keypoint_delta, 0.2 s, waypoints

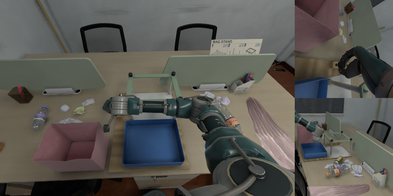R -178 581 395, 14 94 31, -89 -1 45, 19, tips 15 28 124, 24 63 126, 7 63 125, -10 41 60, -21 40 55. Base. Head -24 49. Camera 1469, 0 76 65, 100 0 0

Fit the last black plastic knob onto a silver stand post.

R500475494497501497528501490t501506499i499495499m500499500r500500499l500501499 B500500500
